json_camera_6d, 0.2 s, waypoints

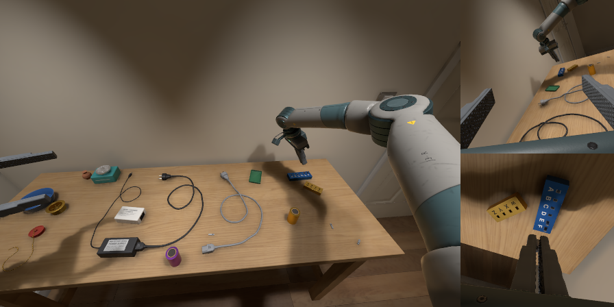R 353 36 823, 48 69 54, -20 -51 83, 5. L -469 56 432, 88 -23 41, 43 73 -53, 128. Base. Camera 1452, 0 -79 -61
{"right": {"position": [0.353, 0.036, 0.823], "rotation": [-0.853, 0.511, 0.109, -0.202, -0.514, 0.834], "gripper": 0.005}, "left": {"position": [-0.469, 0.056, 0.432], "rotation": [0.180, -0.646, -0.741, 0.433, 0.729, -0.530], "gripper": 0.128}, "base": [0.000, 0.000, 0.000]}

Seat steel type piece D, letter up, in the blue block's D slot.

{"right": {"position": [0.359, 0.068, 0.866], "rotation": [-0.877, 0.443, 0.189, -0.134, -0.601, 0.788], "gripper": 0.000}, "left": {"position": [-0.469, 0.056, 0.432], "rotation": [0.180, -0.646, -0.742, 0.432, 0.730, -0.530], "gripper": 0.128}, "base": [0.000, 0.000, 0.000]}
